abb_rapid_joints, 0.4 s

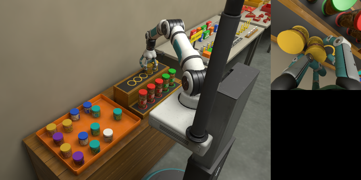R joints 36 66 59 0 55 -105, 626 -406 207, 0 0 -100, 36 93 0, 64, tips 0 28 100, 44 -15 147, 27 37 147, -27 37 147, -44 -15 147. Torso joints 781. Base. Camera -261 839 1141, 50 -62 -61, -76 -65 4
MoveAbsJ [35.8,65.9,58.5,0.3,55.2,-105.1], vmax, fine, tool0;
g_MoveTo 64.1;
Set_thumb [0.0,28.1,99.7];
Set_index [43.9,-14.6,147.4];
Set_middle [27.4,37.0,146.7];
Set_ring [-27.1,37.1,146.7];
Set_little [-43.7,-14.7,147.5];
Set_torso [781.4];
Set_base [0.0,0.0,0.0];

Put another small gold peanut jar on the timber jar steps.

MoveAbsJ [35.8,64.8,59.0,0.3,56.0,-104.6], vmax, fine, tool0;
g_MoveTo 62.6;
Set_thumb [0.0,28.0,100.5];
Set_index [42.8,-13.6,146.5];
Set_middle [27.1,36.8,146.8];
Set_ring [-27.0,36.9,146.9];
Set_little [-43.3,-14.4,147.4];
Set_base [-0.1,0.2,0.0];
